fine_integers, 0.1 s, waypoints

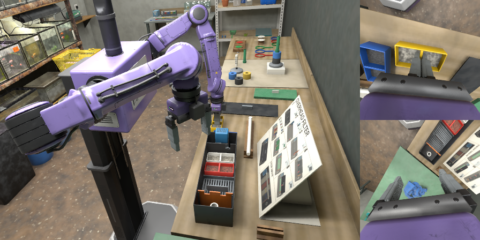R 400 -310 379, 0 0 -100, 64 76 0, 94. L 383 297 32, 0 0 -100, -2 100 0, 6. Base. Camera 552 -857 791, -26 81 -53, 96 25 -10
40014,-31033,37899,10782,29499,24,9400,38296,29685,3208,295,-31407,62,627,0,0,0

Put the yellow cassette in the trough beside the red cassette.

39965,-31018,37913,10794,29463,-13,9400,38241,29658,3234,266,-31424,-3,21,3,-1,13
